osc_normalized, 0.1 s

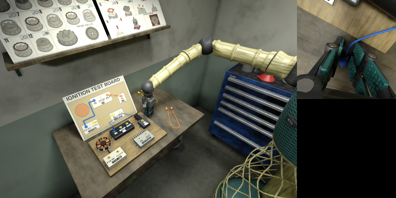R 858 -304 25, 0 -2 -100, 86 -51 1, 22. Camera 735 532 803, 12 -79 -61, -99 -12 -3

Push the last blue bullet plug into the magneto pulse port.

[-0.001, 0.002, -0.010, 0.000, 0.000, 0.000, 0.61]
